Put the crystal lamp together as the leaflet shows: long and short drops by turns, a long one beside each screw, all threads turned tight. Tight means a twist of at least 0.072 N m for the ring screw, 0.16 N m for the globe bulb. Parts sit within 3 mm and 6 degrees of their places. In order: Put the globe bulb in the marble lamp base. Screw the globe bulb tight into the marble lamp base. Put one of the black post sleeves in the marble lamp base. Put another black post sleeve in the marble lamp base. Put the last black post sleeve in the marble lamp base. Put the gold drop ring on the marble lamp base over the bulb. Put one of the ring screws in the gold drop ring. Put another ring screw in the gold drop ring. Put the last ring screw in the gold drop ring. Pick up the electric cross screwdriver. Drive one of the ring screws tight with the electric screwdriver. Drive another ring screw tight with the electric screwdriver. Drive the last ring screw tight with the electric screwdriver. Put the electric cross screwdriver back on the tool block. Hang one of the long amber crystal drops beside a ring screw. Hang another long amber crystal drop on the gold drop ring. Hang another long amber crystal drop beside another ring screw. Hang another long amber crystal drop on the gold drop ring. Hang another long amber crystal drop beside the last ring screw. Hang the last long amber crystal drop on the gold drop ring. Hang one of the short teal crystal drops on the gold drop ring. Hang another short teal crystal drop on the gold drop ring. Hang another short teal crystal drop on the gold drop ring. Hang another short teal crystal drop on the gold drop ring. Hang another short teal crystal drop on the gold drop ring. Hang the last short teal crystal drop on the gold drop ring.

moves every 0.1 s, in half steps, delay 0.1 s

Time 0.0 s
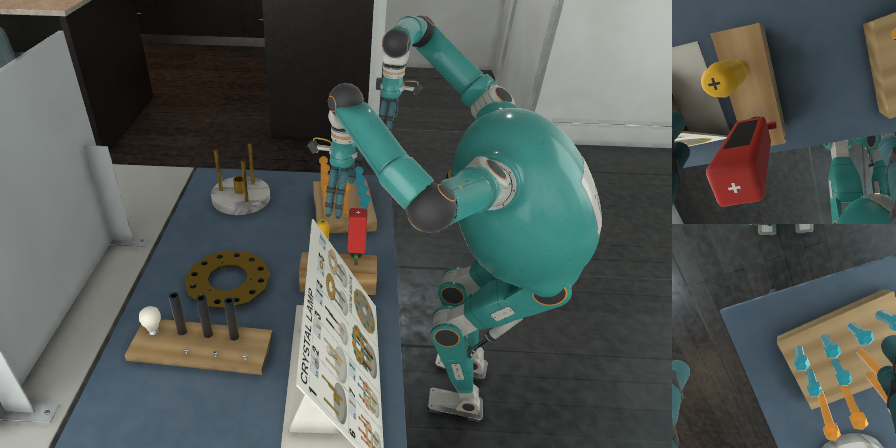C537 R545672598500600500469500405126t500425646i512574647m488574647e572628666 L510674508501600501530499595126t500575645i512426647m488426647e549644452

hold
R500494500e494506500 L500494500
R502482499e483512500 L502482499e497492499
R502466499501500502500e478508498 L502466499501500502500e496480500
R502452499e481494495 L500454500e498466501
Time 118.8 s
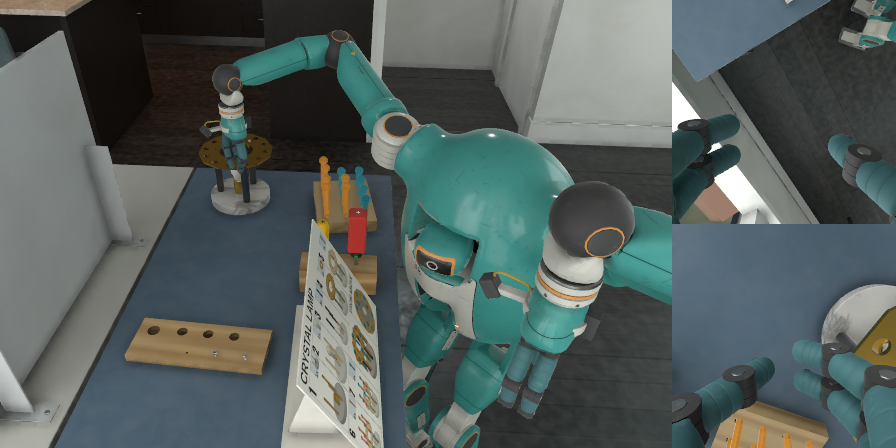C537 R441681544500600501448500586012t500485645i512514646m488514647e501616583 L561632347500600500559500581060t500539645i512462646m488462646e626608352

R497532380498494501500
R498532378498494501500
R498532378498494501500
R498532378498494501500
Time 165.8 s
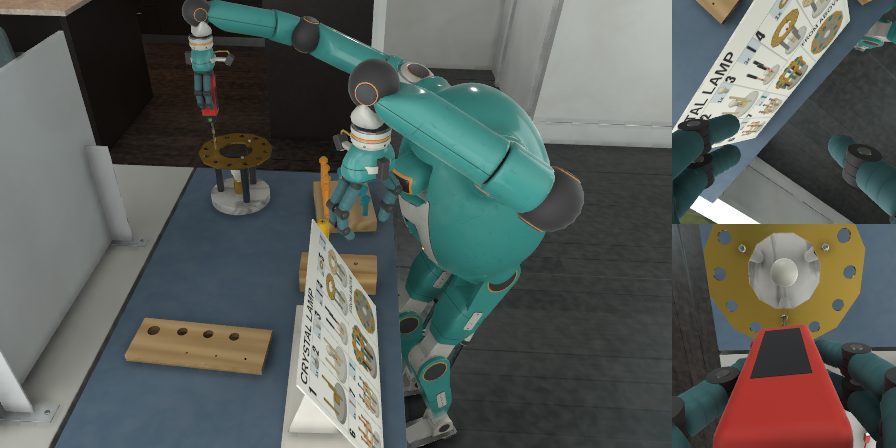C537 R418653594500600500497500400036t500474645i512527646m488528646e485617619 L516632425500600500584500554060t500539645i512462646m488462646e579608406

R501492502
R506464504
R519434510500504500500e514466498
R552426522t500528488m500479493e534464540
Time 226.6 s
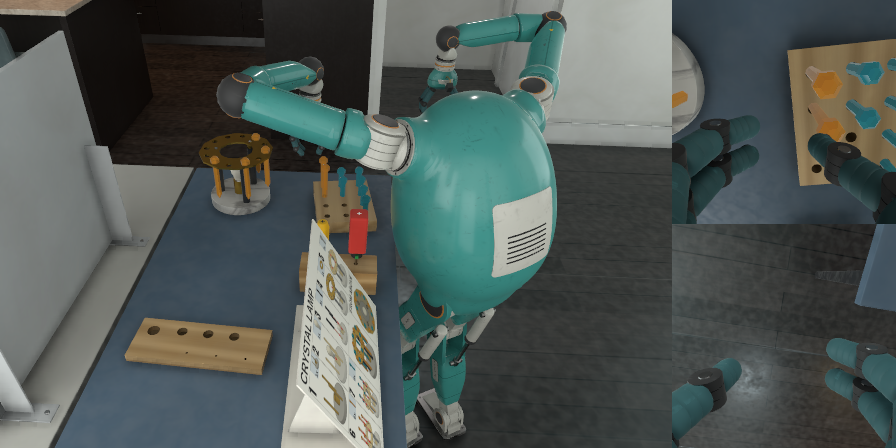C537 R587681634500600500401500486058t500462645i512537647m488536647e661617641 L487688588499600501600501493033t500525645i512476646m488475647e451620524

hold
hold
hold
L532486483
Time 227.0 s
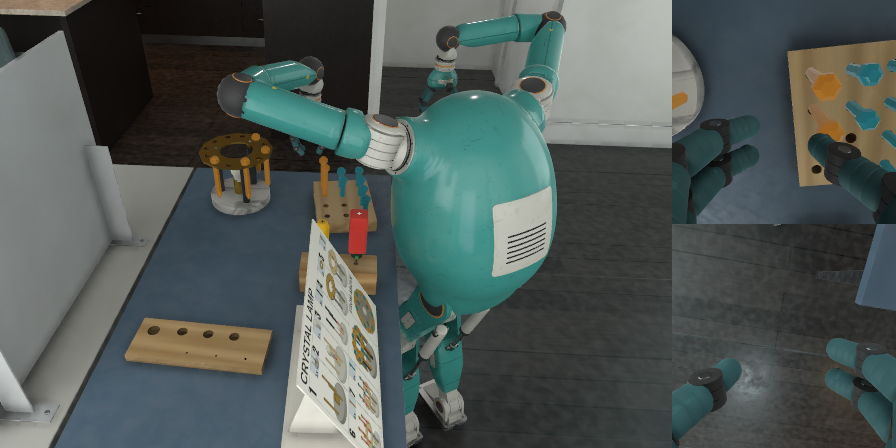C537 R587681634500600500401500486058t500462645i512537647m488536647e661617641 L487688588499600501600501493033t500525645i512476646m488475647e451620524

L559478465
L552506468
L534536482499500498500
L514532492
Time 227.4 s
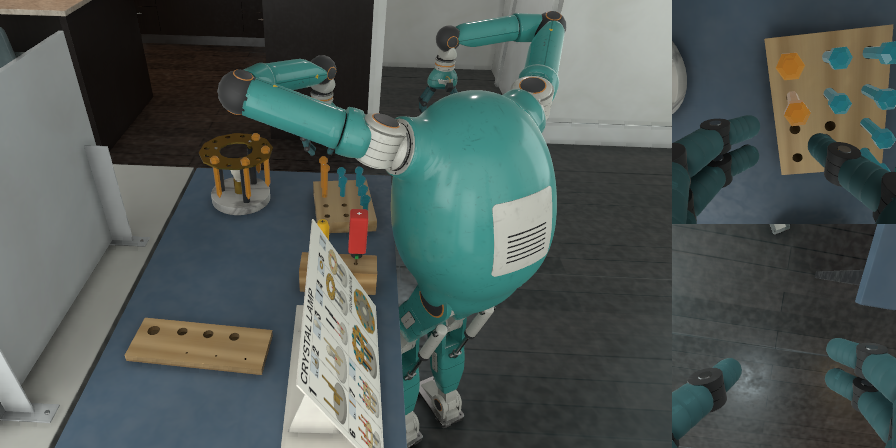C537 R588681634500600500401500486058t500462645i512537647m488536647e661617641 L497688582499600501600501493033t500525645i512476646m488475647e451620525

L504512499
hold
hold
L505520507
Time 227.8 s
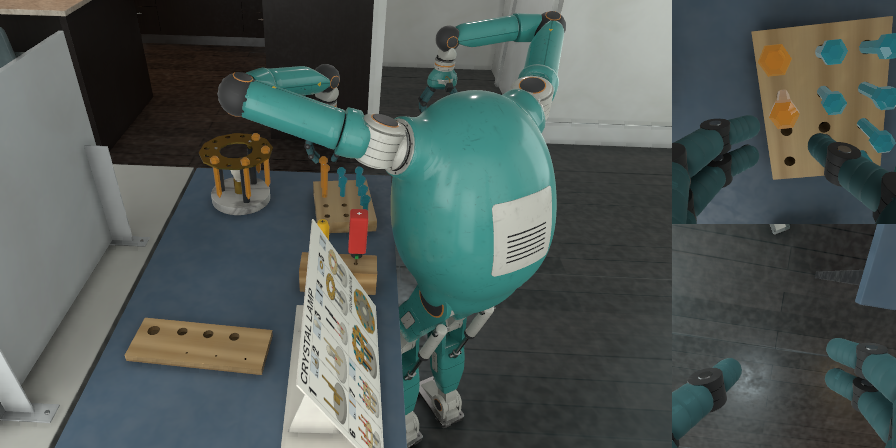C537 R587681634500600500401500486058t500462645i512537647m488536647e661617641 L498691582500600500600500493033t500525645i512476646m488475647e451621526

L507538512
L506542509
L501534502
L500520500500502500500e500502504
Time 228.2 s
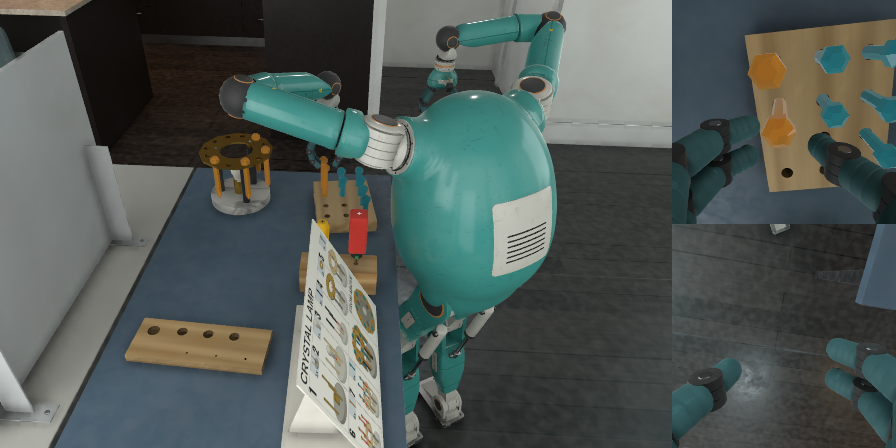C537 R587681634500600500401500486058t500462645i512537647m488536647e661617641 L499698583500600500600500493033t500525645i512476646m488475647e451625530

L500506500
hold
hold
Lt500496500i500504500m500505500
Lt500492500i500507500m500508500
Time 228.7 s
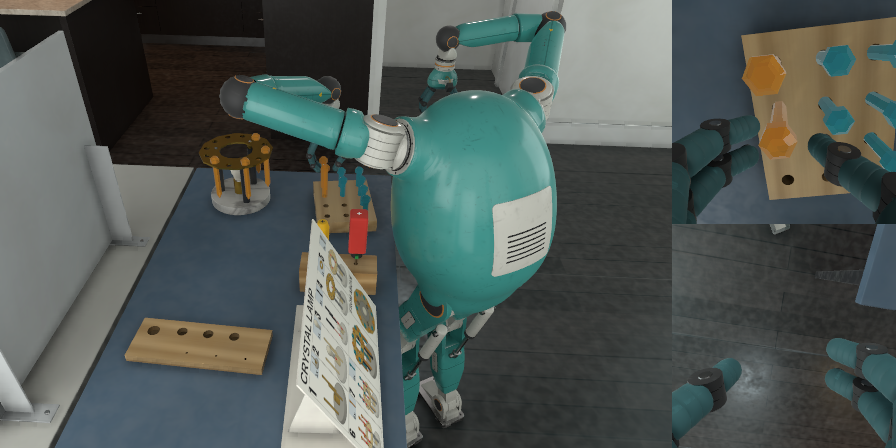C537 R587681634500600500401500486058t500462645i512537647m488536647e661617641 L499700583500600500600500492032t500525645i512476646m488475647e451624530

Lt500493498i500505499m500506498
Lt500498500i500502500m500503500
Lt500496500i500504500m500505500
Lt500498501m500503501
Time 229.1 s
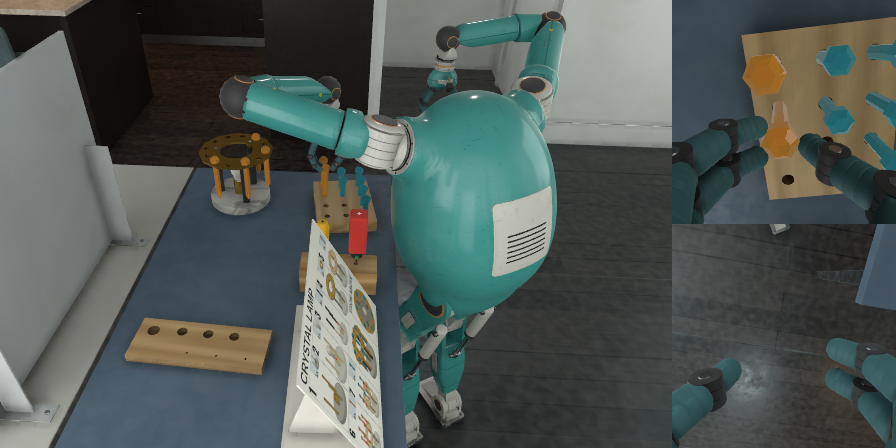C537 R587681634500600500401500486058t500462645i512537647m488536647e661617641 L499700583500600500600500492020t500519645i512481646m488482646e451624530

Lt500497500i500504500m500504500
Lt500493497i500505498m500505498
Lt500484493i500512495m500512495
Lt500480490i500516493m500515493
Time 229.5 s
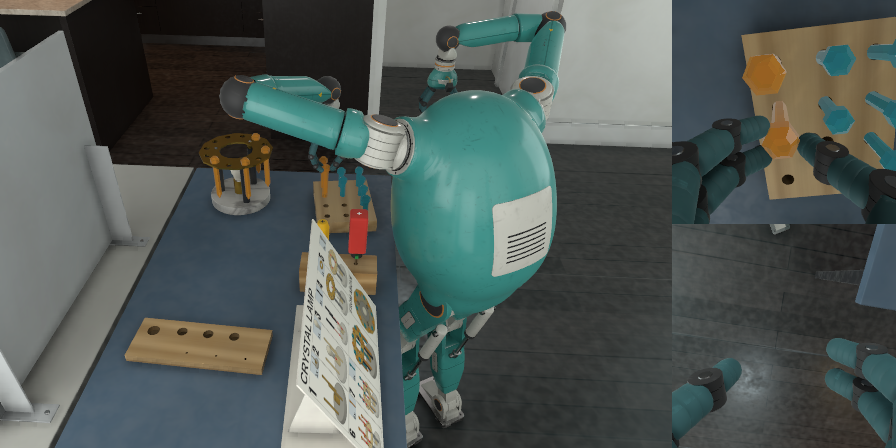C537 R587681634500600500401500486058t500462645i512537647m488536647e661617641 L499700583500600500600500493015t500517645i512483646m488485646e451624530

Lt500482491i500515494m500513494
L500492500t500487495i500511496m500509497
L500480500m500508497
L500448500
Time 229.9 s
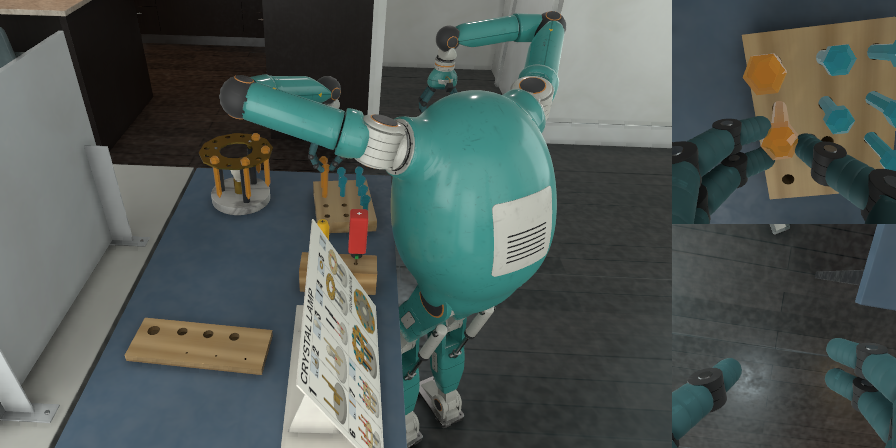C537 R587681634500600500401500486058t500462645i512537647m488536647e661617641 L499698583500600500600500492013t500515644i512483646m488487646e451623529

L494414502500498500500
L475398503500494500500t500485494i500513496m500510497
L457394506500492500500t500483493i500514495m500511496
L443398508498490501500t500482492i500516494m500513495e505468465
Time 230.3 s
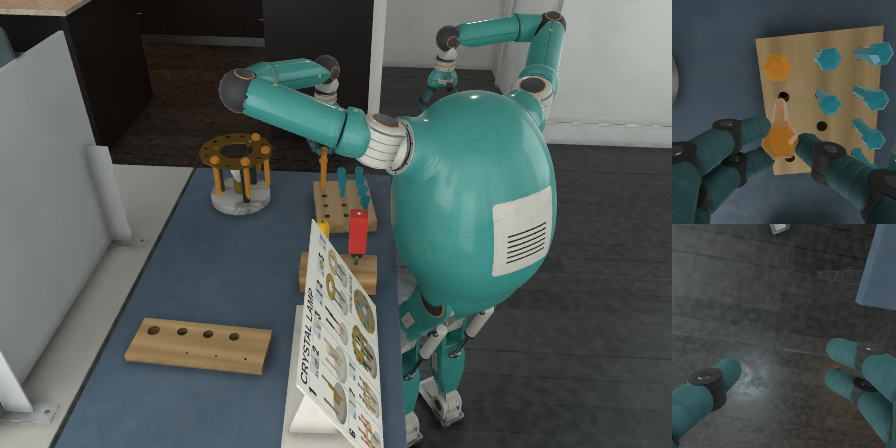C537 R587681634500600500401500486058t500462645i512537647m488536647e661617641 L496680584500600501600500495013t500515644i512483646m488486646e452616523

L434400507498488501500t500484492i500516494m500512495e508474473
L432404508500488500500t500485493i500515494e507480480
L430408509498488501500i500514495m500511496e506484487
L418412511501486502500t500486494e506484493
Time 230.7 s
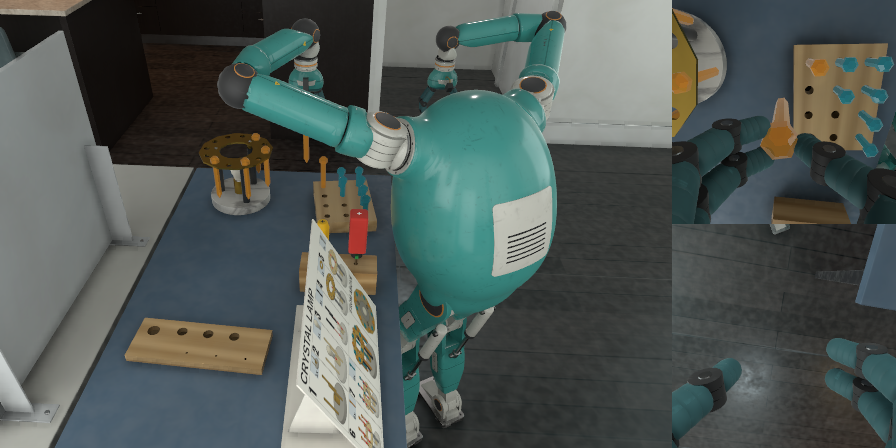C537 R587681634500600500401500486058t500462645i512537647m488536647e661617641 L481658585500600500600500504013t500515644i512483646m488486646e454611517

L408434511499484503500m500510496e503492497
L395462512499482503500e501498502
L385490514499480503500e499504507
L380502514499480503500
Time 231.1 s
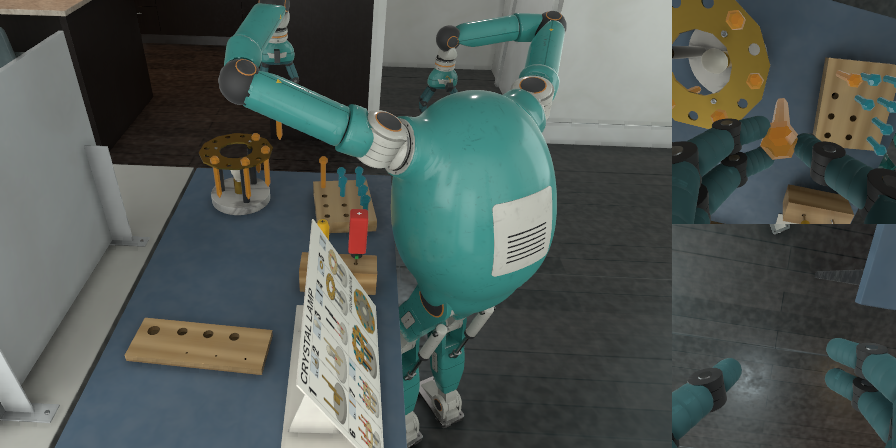C537 R587681634500600500401500486058t500462645i512537647m488536647e661617641 L460646587500600500599500516013t500515644i512483646m488486646e454611518

L379502515501480502500
L380502514501480502500
L380506514499478503500
L388508515499480503500t500487494
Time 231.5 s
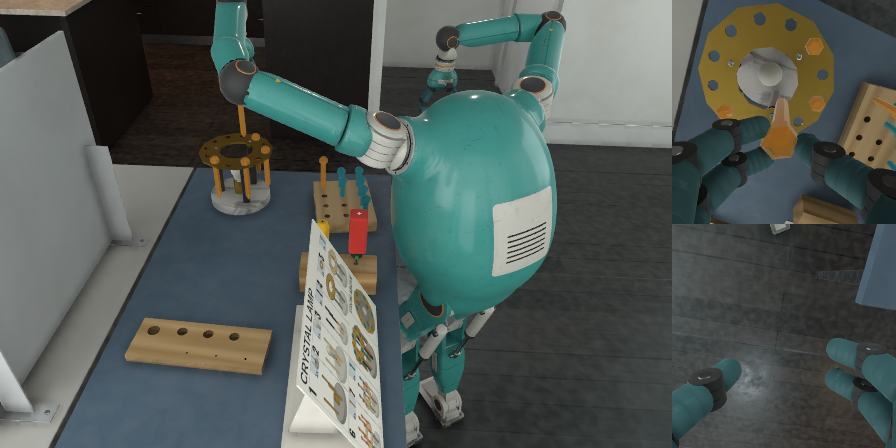C537 R587681634500600500401500486058t500462645i512537647m488536647e661617641 L434646590501600500595499531013t500515644i512483646m488486646e454613525

L396512514500482504500
L419528509500486504500
L450550505500492504500t500486494
L474546504
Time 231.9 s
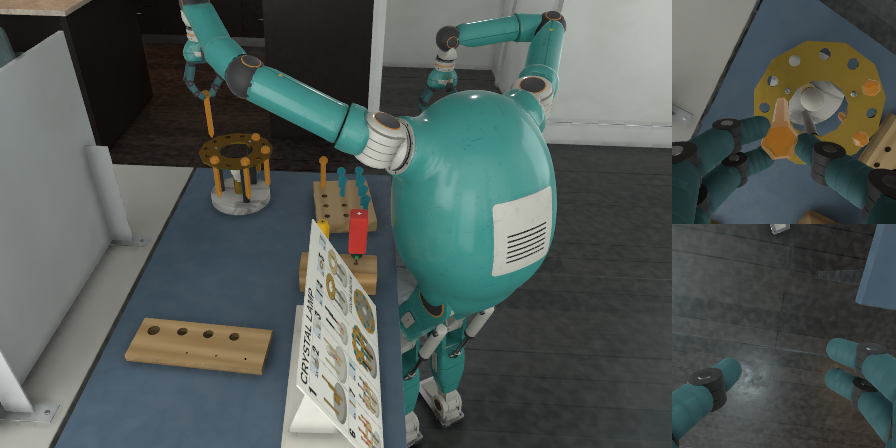C537 R587681634500600500401500486058t500462645i512537647m488536647e661617641 L415650592501600500590499543013t500515644i512483646m488486646e454616535

hold
hold
hold
L503508501506500504500
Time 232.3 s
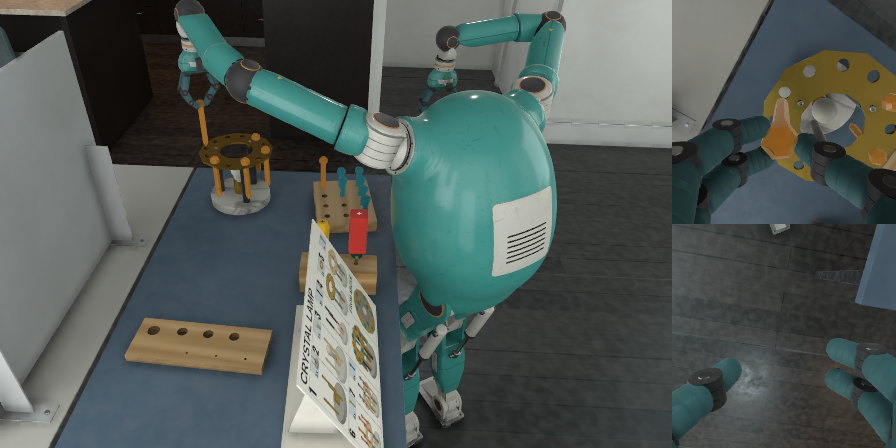C537 R587681634500600500401500486058t500462645i512537647m488536647e661617641 L412655593500600500590500543013t500515644i512483646m488486646e454617535

L506518504511500506500
L505530502510500503500
L503544501
L500566500
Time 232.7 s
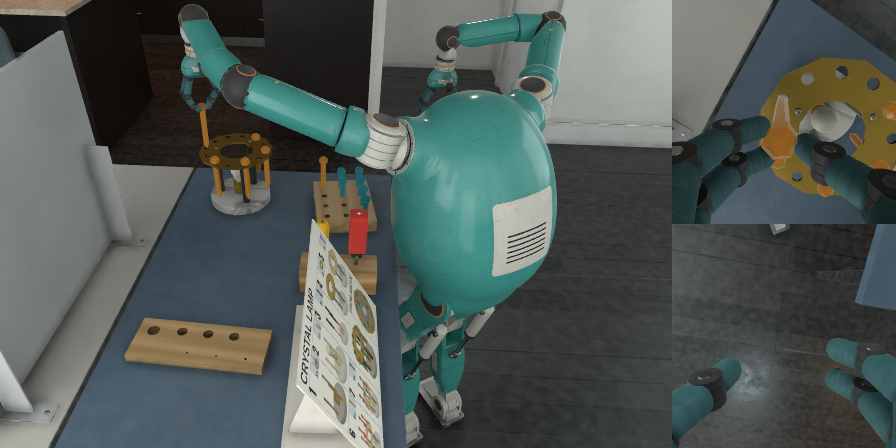C537 R587681634500600500401500486058t500462645i512537647m488536647e661617641 L413659593497600506590500543013t500515644i512483646m488486646e452619528

L500586500e490522485
L500594500e490526487
L500590500e492526490
L499574498t500489495i500512495m500507497
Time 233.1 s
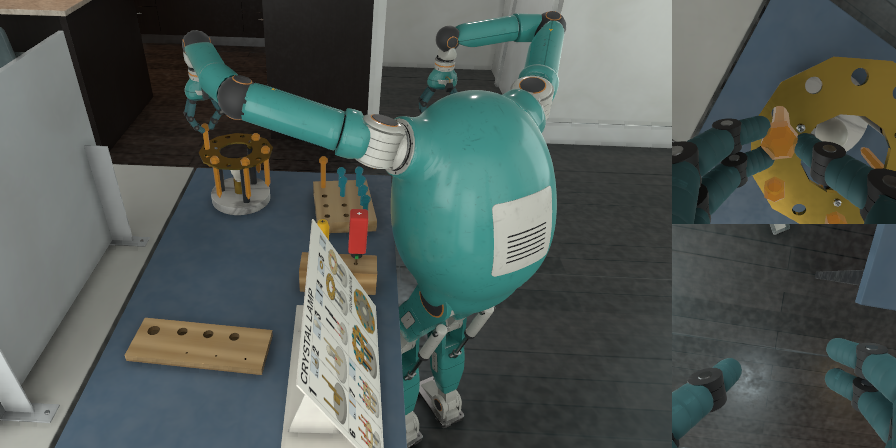C537 R587681634500600500401500486058t500462645i512537647m488536647e661617641 L413678594497600505590501544013t500515644i512483646m488486646e450625525

L500554500t500487495i500514495m500508497
L503526501t500486494m500509497
L503508501t500491496i500511496m500506498
Lt500489495i500513495m500507498
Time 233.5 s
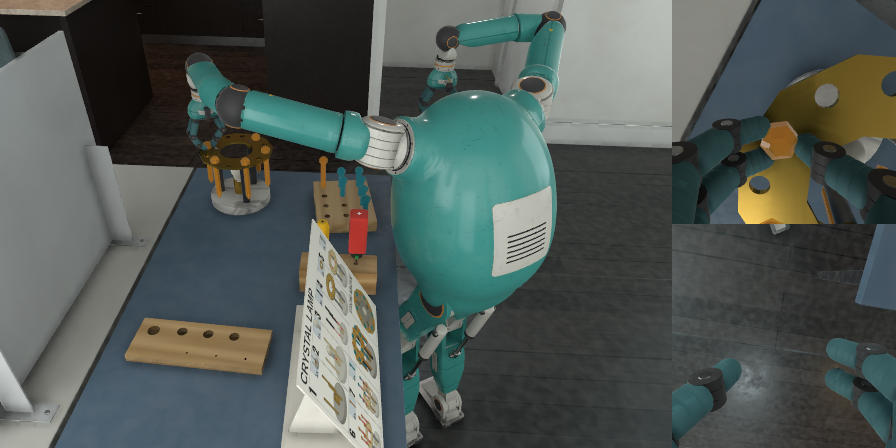C537 R587681634500600500401500486058t500462645i512537647m488536647e661617641 L413687593497600506590501544013t500515644i512483646m488486646e449627525

Lt500487495i500514495m500509498
Lt500489496i500511496m500507498
Lt500496499i500504499m500502500
L503496501t500501500i500499500m500499500
L509460501t500502500i500498500m500498500
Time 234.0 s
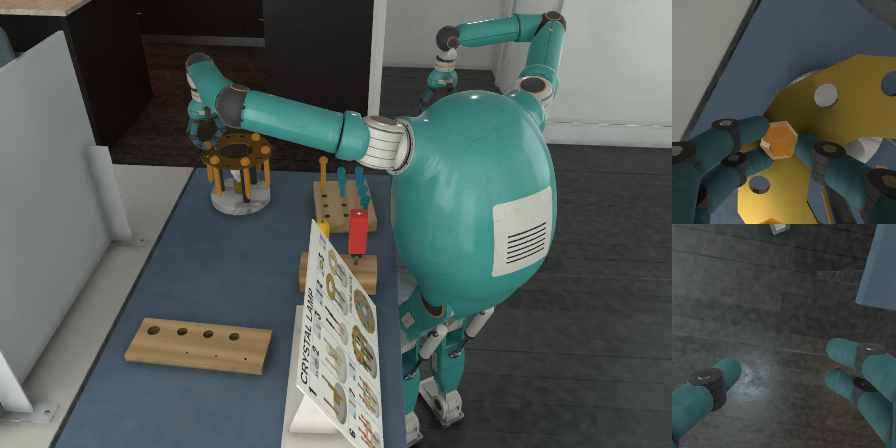C537 R587681634500600500401500486058t500462645i512537647m488536647e661617641 L413687593497600506590501544015t500516645i512481647m488485646e449627525

L524426501t500504500i500497500m500497500
L565436502500500500500t500505500i500496500m500496500
L604472501497500499500t500507500i500496500m500492500
L619492501497500497500t500506500i500497500
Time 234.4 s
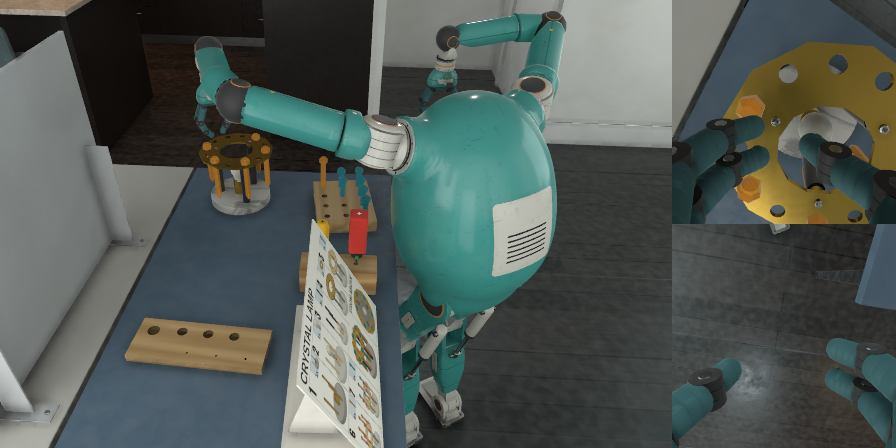C537 R587681634500600500401500486058t500462645i512537647m488536647e661617641 L427676594497600505590501543025t500521645i512477647m488481646e450622520

L621496501
L623500500497500497500e503484492
L626500501
L626500501499500496500
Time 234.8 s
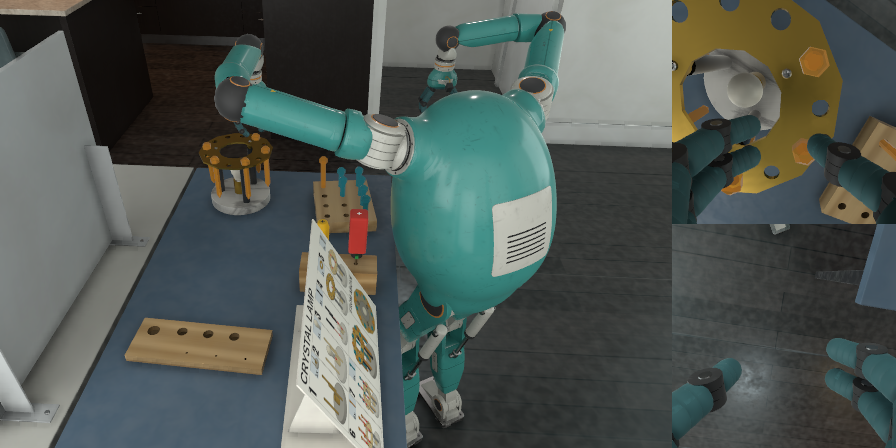C537 R587681634500600500401500486058t500462645i512537647m488536647e661617641 L453675594497600503590501543032t500525645i512476647m488476646e451619518

L624502502499500496500
L624510502497500497500
L621520501497500497500e507494545
L617532502499500496500e510494552
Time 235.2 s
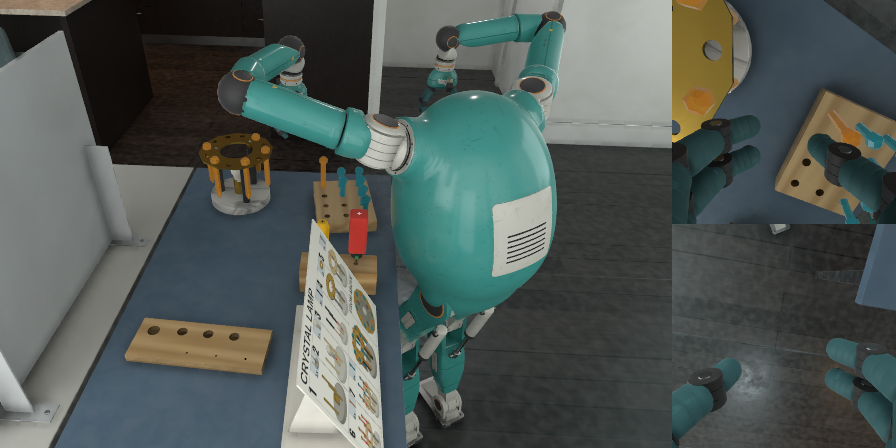C537 R587681634500600500401500486058t500462645i512537647m488536647e661617641 L480678594498600501590501543032t500525645i512476647m488476646e452618526

L608544502499500496500t500501501
L575560500
L537562500
L513542499499500498500
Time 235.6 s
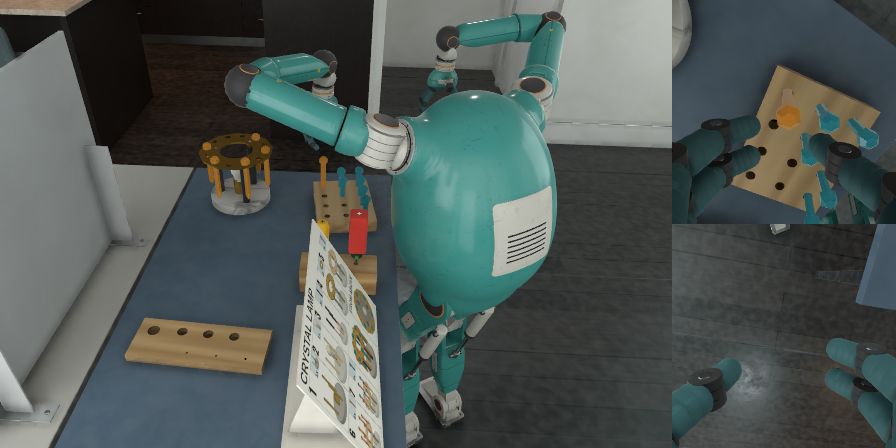C537 R587681634500600500401500486058t500462645i512537647m488536647e661617641 L497689595499600500590501543033t500526646i512476647m488476646e453621536

hold
hold
hold
L501524502
L501544504
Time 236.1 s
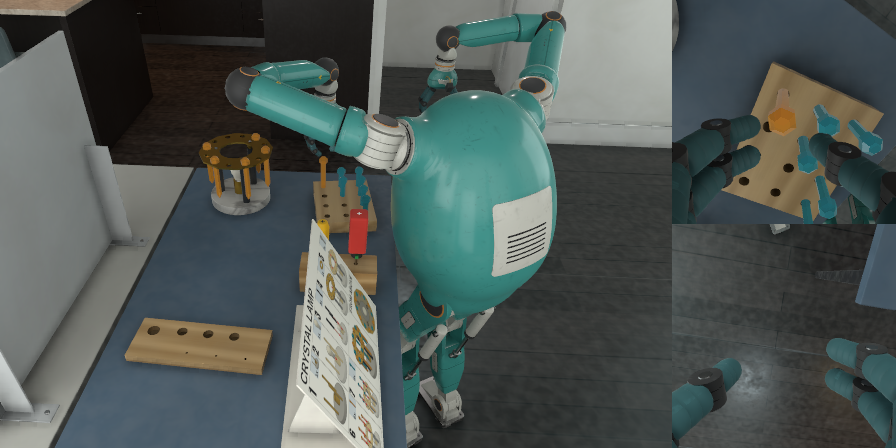C537 R587681634500600500401500486058t500462645i512537647m488536647e661617641 L497692595499600500590500543033t500526646i512476647m488476646e453623537

L501542504
L499528503
L500514500
hold
